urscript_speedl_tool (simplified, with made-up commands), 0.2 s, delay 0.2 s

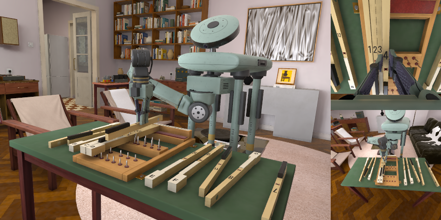R -90 219 954, 3 100 3, 85 -1 -53, 14. Base. Camera 1229, 1 18 98, 100 -4 0

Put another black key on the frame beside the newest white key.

speedl(in_tool([0.000, -0.010, 0.036, 0.00, 0.00, 0.00]), a=5)
rq_move(254)
set_base([0.000, 0.000, 0.00])
